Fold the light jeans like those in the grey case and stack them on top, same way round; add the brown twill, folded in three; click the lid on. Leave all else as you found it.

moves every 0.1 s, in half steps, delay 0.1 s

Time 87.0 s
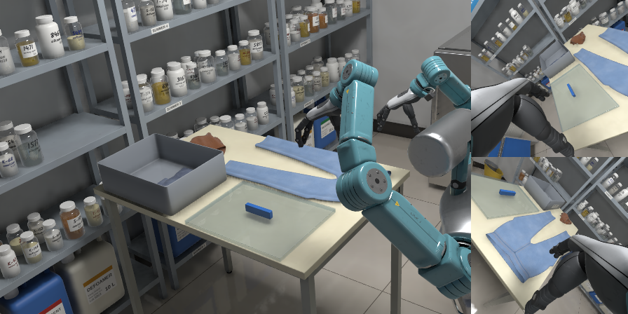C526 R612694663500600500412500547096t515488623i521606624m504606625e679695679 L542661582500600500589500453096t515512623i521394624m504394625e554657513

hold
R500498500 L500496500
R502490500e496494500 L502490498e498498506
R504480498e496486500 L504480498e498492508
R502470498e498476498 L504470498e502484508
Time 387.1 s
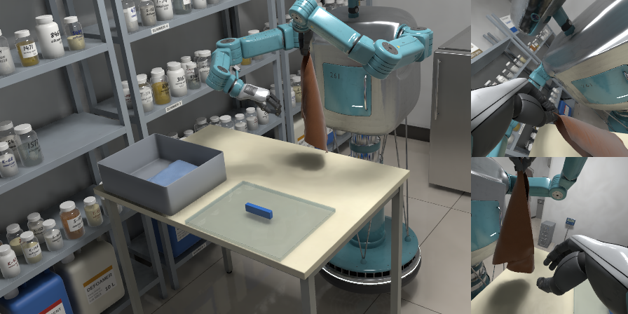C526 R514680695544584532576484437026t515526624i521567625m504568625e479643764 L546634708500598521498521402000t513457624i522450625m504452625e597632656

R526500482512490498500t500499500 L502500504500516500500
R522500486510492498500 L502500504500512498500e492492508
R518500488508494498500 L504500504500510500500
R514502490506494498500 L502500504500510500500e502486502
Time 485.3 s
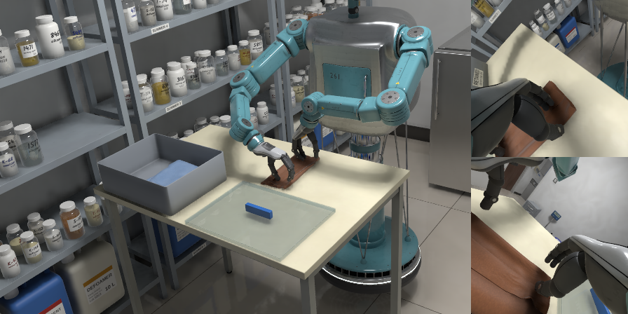C526 R517732672522596481573471439041t515519624i521575625m504575625e490677762 L543731706522596481573471439042t515482624i521424625m504425625e606672657

R494496518 L486494506e484490504
R494500516 L486500504
R496506512 L488506500
R498508508 L490510500
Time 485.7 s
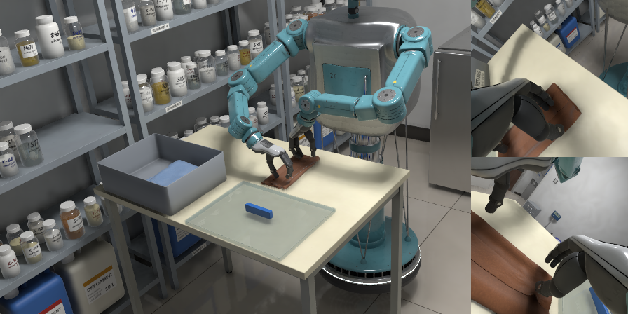C526 R516731675522596481573471438041t515519624i521575625m504575625e488676765 L540730707522596481573471439042t515482624i521424625m504425625e603670658

R500510504 L494514500
R500512502 L498514500
R502510500 L500512498
R500506500
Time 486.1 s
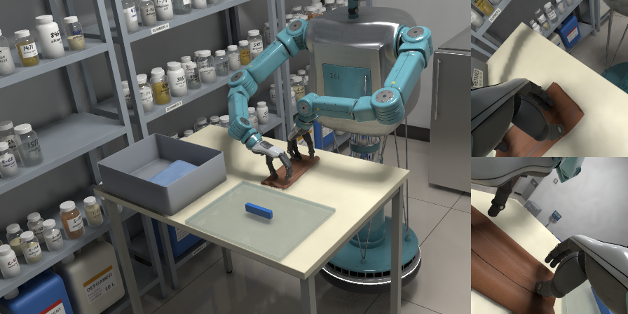C526 R515733676522596481573471438041t515519624i521575625m504575625e488678766 L539733707523596481573471439042t515482624i521424625m504425625e603672659

R500504500 L500504498
R502502498 L502502498
R506500494t500499500 L506500496
R510500492 L508500492
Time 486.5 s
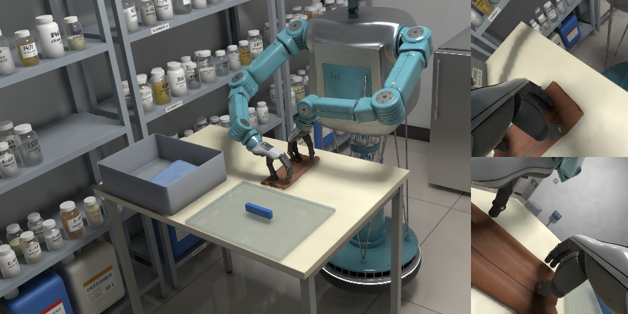C526 R516734676522596481573471439041t515519624i521575625m504575625e489678766 L539734707522596481573471439042t515482624i521424625m504425625e603672659

R510500490 L510500490
R510500490 L512500490
R512502490t501500500 L512500490
R514502490 L512500490
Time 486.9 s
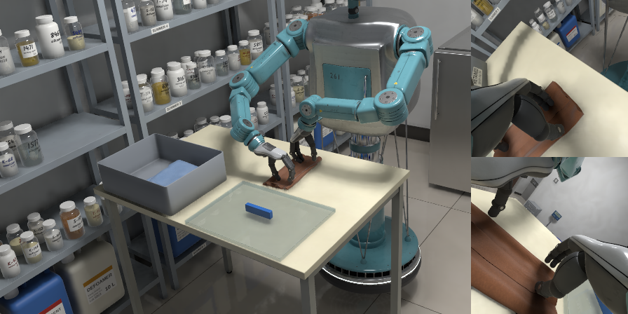C526 R518734674522596481573471439042t515518624i521575625m504575625e489678764 L541734705522596481573471439042t515482624i521424625m504425625e605672657

R512500490 L510500490
L506500494
hold
hold
